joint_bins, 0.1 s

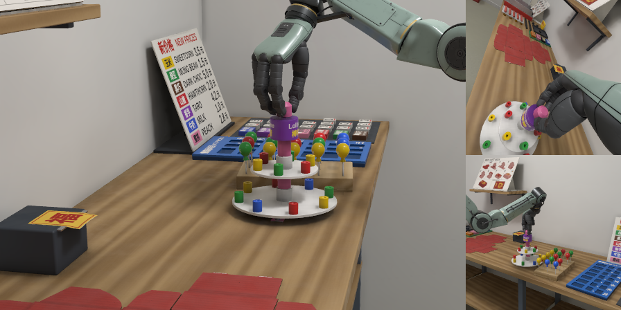R joints 22 32 85 39 -108 -68, 650 -100 1060, -1 0 -100, 49 87 0, 23, tips 19 35 148, 30 76 149, 8 77 149, -13 48 76. Torso joints 777. Base. Camera 317 1330 1324, 28 -93 -24, -96 -29 -2

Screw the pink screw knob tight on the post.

125 119 144 114 139 158 15 129 131 126 128 126 127 128 127 127 128 128 127 128 128 128 128
